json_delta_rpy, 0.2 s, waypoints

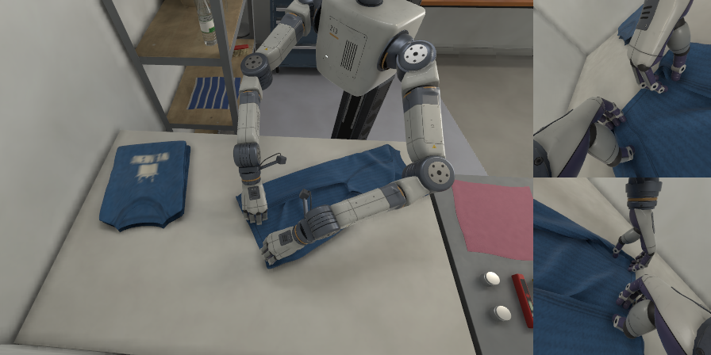R 637 192 817, 0 0 -100, 47 88 0, 16, tips 15 32 124, 21 63 125, 4 64 125, -13 58 122, -28 59 109. L 665 325 818, 1 0 -100, -88 47 -1, 44, tips 15 -17 124, 21 -76 125, 4 -76 125, -12 -76 121, -28 -79 109. Base. Camera 842 520 1641, -32 -44 -84, -79 61 -2

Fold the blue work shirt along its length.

{"right": {"position": {"x": 0.0, "y": -0.8, "z": -4.3}, "rotation": {"roll": -0.5, "pitch": 0.2, "yaw": 0.0}, "grip": 0.19, "thumb": {"thumb_x": -0.6, "thumb_y": -1.8, "thumb_z": 0.3}, "middle": {"middle_x": 0.0, "middle_y": 0.9, "middle_z": 0.0}, "ring": {"ring_x": 0.0, "ring_y": 0.4, "ring_z": -0.1}, "little": {"little_x": 0.1, "little_y": 0.4, "little_z": 0.0}}, "left": {"position": {"x": -0.2, "y": 0.0, "z": -4.9}, "rotation": {"roll": 0.0, "pitch": 0.4, "yaw": 0.0}, "grip": 0.29, "thumb": {"thumb_x": 0.1, "thumb_y": -8.8, "thumb_z": -0.5}, "index": {"index_x": -0.7, "index_y": 9.4, "index_z": 0.1}, "middle": {"middle_x": 0.0, "middle_y": 8.0, "middle_z": 0.0}, "ring": {"ring_x": 0.0, "ring_y": 8.1, "ring_z": 0.0}, "little": {"little_x": -0.1, "little_y": 8.9, "little_z": 0.0}}, "base": {"forward": 0.4, "left": -0.5, "turn_left": 0.0}}
